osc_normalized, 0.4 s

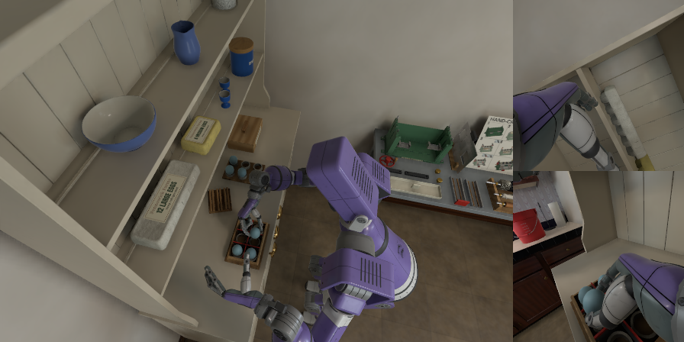R 426 18 104, -48 55 -68, 75 66 0, 25, tips 15 18 125, 15 70 125, 6 45 65, -10 42 58. L 440 258 394, 54 -83 11, -84 -53 12, 96, tips 15 12 123, 21 -106 124, 4 -106 125, -13 -107 122. Base. Camera 294 497 1197, 14 -58 -80, -97 -24 0

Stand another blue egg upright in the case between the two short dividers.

[-0.013, 0.042, -0.028, 0.001, 0.002, 0.032, 0.80, 0.006, -0.001, 0.000, -0.006, 0.007, 0.004, 0.000, 0.000, 0.000, 0.000, 0.000, 0.000, 0.000, 0.000, 0.000, 0.000, 0.000, 0.000, -1.00, 0.000, 0.000, 0.000, 0.000, 0.000, 0.000, 0.000, 0.000, 0.000, 0.000, 0.000, 0.000, 0.000, 0.000, 0.000]
